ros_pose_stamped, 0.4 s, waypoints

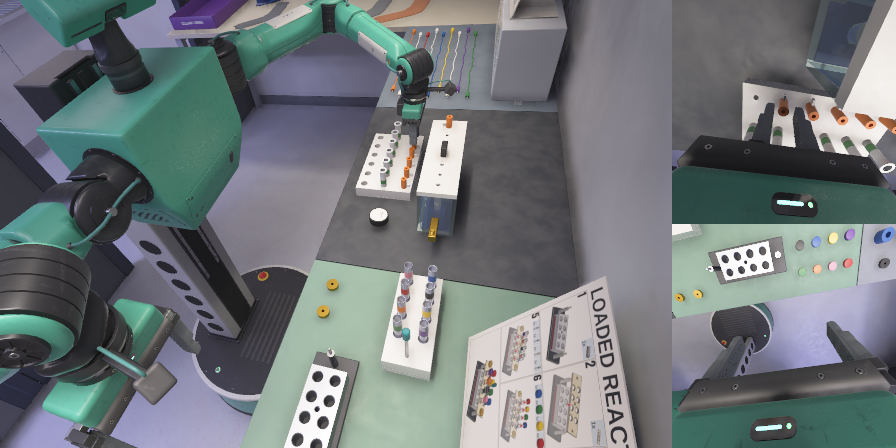R 381 -479 321, 0 0 -100, 0 -100 0, 110. L 539 372 72, 0 0 -100, -1 -100 0, 26. Base. Camera 680 -546 748, -30 61 -74, 95 28 -15
right_pose: {position: {x: 0.3812, y: -0.4791, z: 0.3210}, orientation: {x: -1.000, y: 0.000, z: 0.001, w: 0.001}}
right_gripper: {position: 0.1100}
left_pose: {position: {x: 0.5387, y: 0.3723, z: 0.0717}, orientation: {x: 1.000, y: -0.005, z: -0.001, w: 0.000}}
left_gripper: {position: 0.0257}
base: {forward: 0.0000, left: 0.0000, turn_left: 0.000}

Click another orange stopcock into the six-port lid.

right_pose: {position: {x: 0.3811, y: -0.4791, z: 0.3211}, orientation: {x: -1.000, y: 0.000, z: 0.001, w: 0.001}}
left_pose: {position: {x: 0.5386, y: 0.3730, z: 0.0585}, orientation: {x: 1.000, y: -0.005, z: 0.000, w: 0.000}}
left_gripper: {position: 0.0000}
